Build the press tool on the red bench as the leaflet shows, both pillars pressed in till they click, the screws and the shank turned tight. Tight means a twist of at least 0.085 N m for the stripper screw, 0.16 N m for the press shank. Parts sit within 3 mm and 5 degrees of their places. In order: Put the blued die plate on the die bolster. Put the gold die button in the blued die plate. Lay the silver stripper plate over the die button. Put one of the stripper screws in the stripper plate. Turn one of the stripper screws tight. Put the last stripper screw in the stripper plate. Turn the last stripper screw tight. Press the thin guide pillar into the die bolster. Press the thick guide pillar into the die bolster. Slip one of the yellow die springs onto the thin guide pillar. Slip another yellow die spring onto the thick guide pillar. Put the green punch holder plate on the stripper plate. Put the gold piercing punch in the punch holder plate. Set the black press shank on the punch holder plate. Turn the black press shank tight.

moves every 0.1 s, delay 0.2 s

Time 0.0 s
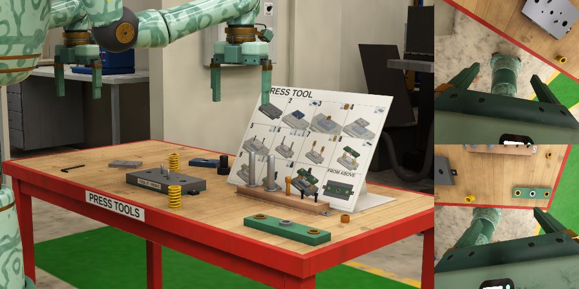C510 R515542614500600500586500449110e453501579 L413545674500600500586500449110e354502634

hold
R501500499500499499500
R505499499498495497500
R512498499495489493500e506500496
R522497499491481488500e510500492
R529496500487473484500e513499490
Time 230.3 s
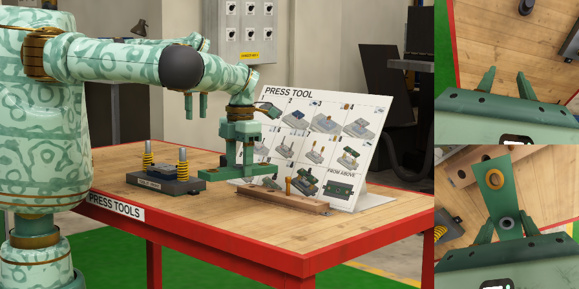C510 R514585642500600500564499423054e484520577 L484571764500600500428500431046e419522796

R471479556501455500500e510497545
R471478556501454500500e508497549
R472479556501454500500e505498551
R473481554501456500500e501499551
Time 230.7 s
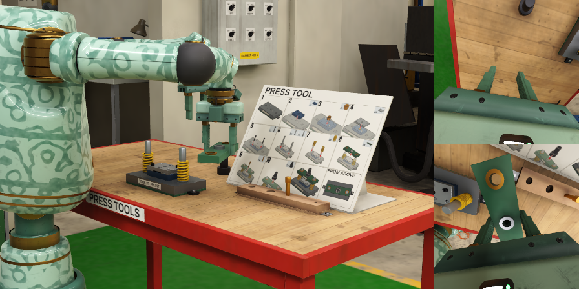C510 R502578667500600500599500483054e490519596 L484571764500600500428500431046e419522796

R475484549502460500500e497500547
R478490541501467500500e495503540
R485498529501477500500e495506529
R491503517501486500500e496508517
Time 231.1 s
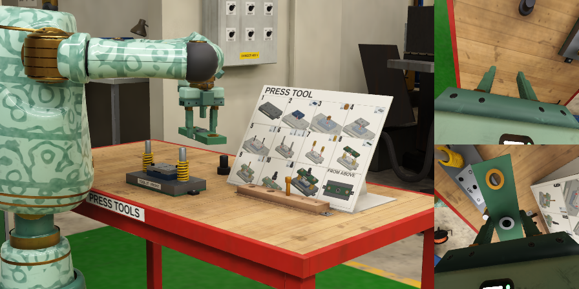C510 R490572690500600500587500549054e490520618 L484571765500600500428500431046e419522796

R496501507500494500500e498504507
R498498501500499500500e499501502
Re500498499
hold
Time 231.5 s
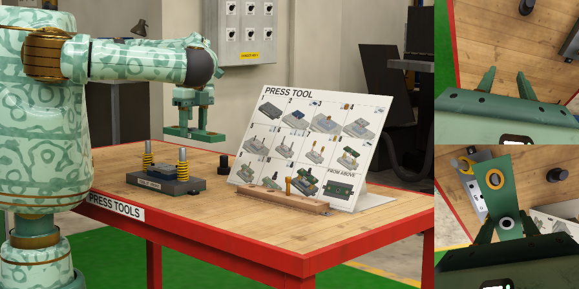C510 R485574700500600500572500570054e488523627 L484571765500600500428500431046e419522796

hold
hold
R487495496
R473496493
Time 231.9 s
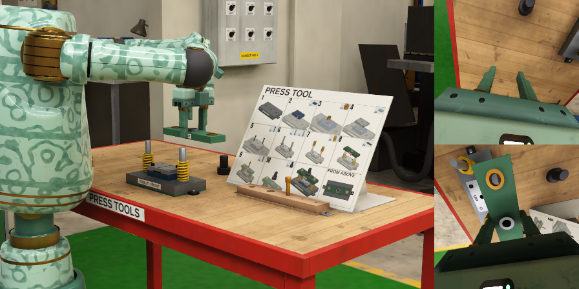C510 R485574699500600500572500569054e488523627 L484571765500600500428500431046e419522796

R463497492500500499500
R460498492
R468501493500500500500
R479504495500500500500
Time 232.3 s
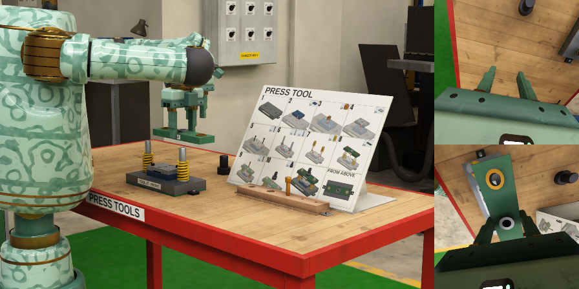C510 R476574697501600500573499569054e488522626 L484571764500600500428500431046e419522796

R490504497
R496502499
R498500500
R499500499
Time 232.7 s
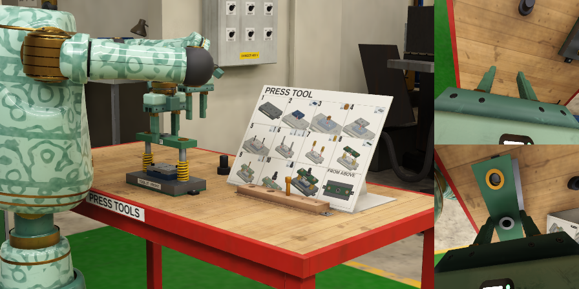C510 R467577695501600501573498569054e488523626 L484571765500600500428500431046e419522796

R500499499
hold
hold
R500505499
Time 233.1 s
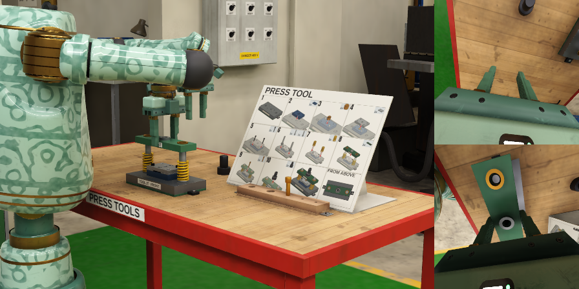C510 R466579695501600501572499569054e488524626 L484571765500600500428500431046e419522796

R500514499
R500515499
R500509499
R500502499
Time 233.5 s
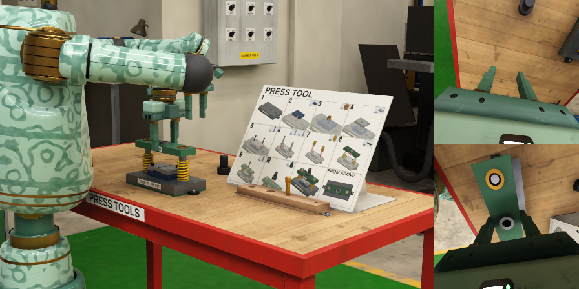C510 R466583695501600501572499569054e488527626 L484571765500600500428500431046e419522796

hold
hold
R500501499500500500516
hold
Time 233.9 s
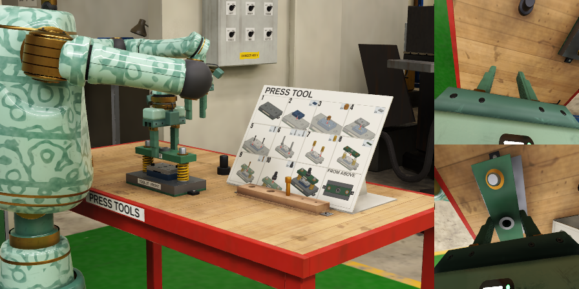C510 R466587695501600501572499569054e487530626 L484571765500600500428500431046e419522796

hold
hold
R499494500
R499483500
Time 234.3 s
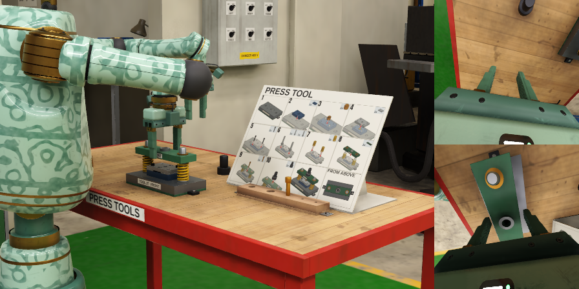C510 R467587695501600501572498569070e487530625 L484571764500600500428500431046e419522796

R504479494
R512481485
R523487474
R532494463
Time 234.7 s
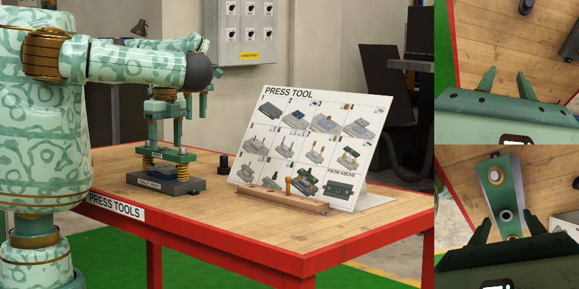C510 R468580694501600501572498569070e488526625 L484571765500600500428500431046e419522796

R539500456e502506450
R543503454e498510450
R547505457
R551505462
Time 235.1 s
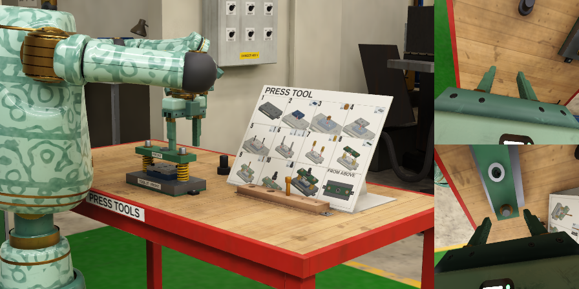C510 R483578677501600501572498569070e490524607 L484571764500600500428500431046e419522796

R554505467
R557505472500500500500
R559506475
R561505478
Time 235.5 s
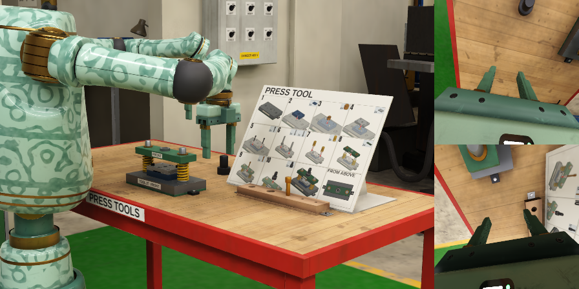C510 R506580661501600501572499569070e488528592 L484571764500600500428500431046e419522796

R560505481
R557504484
R549503487
R537502492500501499500
